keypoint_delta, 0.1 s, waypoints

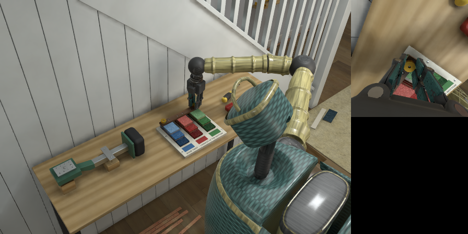R 108 1209 1425, 0 100 0, 82 0 -58, 24. Camera 1289, 0 68 74, 100 -1 0

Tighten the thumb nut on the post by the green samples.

R499501500529499494470499507
